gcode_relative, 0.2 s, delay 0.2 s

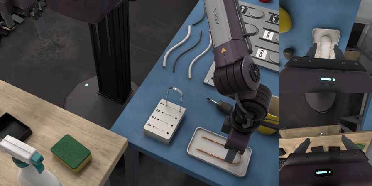R 372 51 1088, 0 0 -100, 0 100 0, 110. L 348 695 896, 0 4 -100, 100 1 0, 58. Camera 805 641 1597, -57 -29 -77, -46 89 0

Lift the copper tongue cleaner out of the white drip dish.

T2 G91 G1 X-0.3 Y0.4 Z-7.0
